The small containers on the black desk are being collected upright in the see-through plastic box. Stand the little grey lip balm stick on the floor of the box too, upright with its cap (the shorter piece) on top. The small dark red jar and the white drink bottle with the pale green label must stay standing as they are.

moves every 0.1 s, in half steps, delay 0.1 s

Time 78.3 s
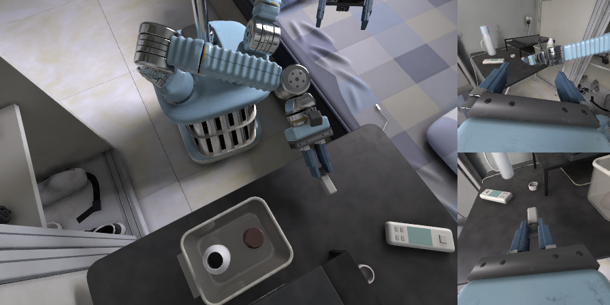C570 R554647291536542417408499460022e455613355 L564615377475507403405517526094e543631502

R492486498496494512500
R484474496493486526500
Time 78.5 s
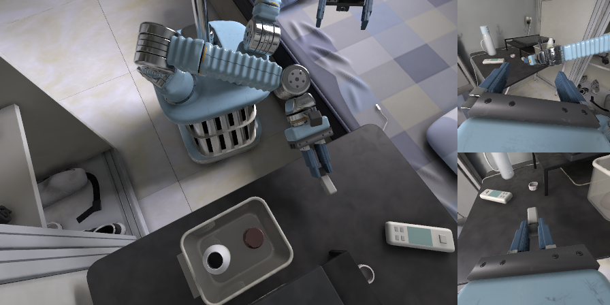C570 R554647291536542417409499460022e455613355 L564615377475507403405517526094e543631502

R471460491489476546500
R459450487485466562500
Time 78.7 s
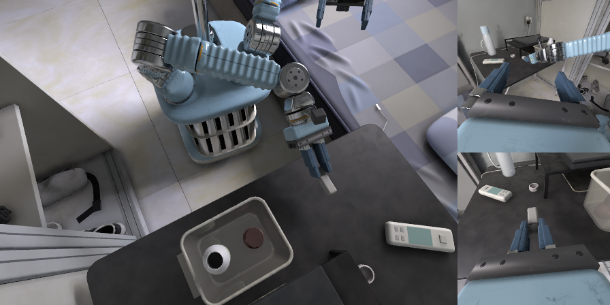C570 R552645290536544418412487454022e454612356 L564615377475507403405517526094e543631502

R449446484483460570500
R444448482482456572500
